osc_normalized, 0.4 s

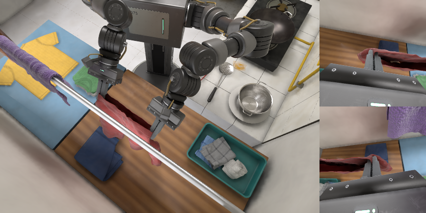R 601 -56 1119, 72 -16 -68, -25 -97 -3, 2. L 695 161 1119, 65 -33 -68, -45 -89 1, 2. Base. Camera 841 224 1751, -37 -9 -93, -22 98 -1

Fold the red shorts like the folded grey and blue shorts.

[0.030, -0.019, -0.105, -0.010, -0.008, -0.006, 1.00, 0.030, -0.013, -0.106, 0.002, -0.010, 0.008, 1.00, 0.000, 0.000, 0.000]
